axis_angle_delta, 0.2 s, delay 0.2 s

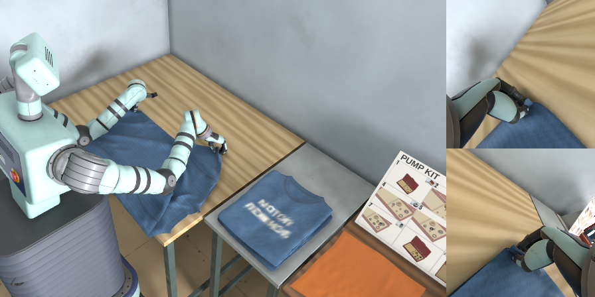R 641 -196 11, 1 0 -100, 70 -71 1, 1, tips 14 36 102, 17 50 105, 3 50 104. L 543 248 11, 0 0 -100, -17 -99 0, 0, tips 14 -36 101, 17 -48 104, 3 -49 104. Base. Camera -207 -1027 1174, 52 49 -69, 72 -70 5

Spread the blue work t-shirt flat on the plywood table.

right position: -0.2 0.3 -0.4; rotation: 0.27 0.92 0.28 0.4; gripper: 0.0; thumb: 0.1 1.1 -0.5; index: 0.0 -1.0 -0.3; middle: 0.0 -0.5 -0.2
left position: 0.0 -0.4 -0.3; rotation: -0.71 0.66 -0.26 0.3; thumb: 0.1 -1.1 -0.4; index: 0.0 1.1 -0.4; middle: 0.0 0.4 -0.1
base: 0.0 0.0 0.0
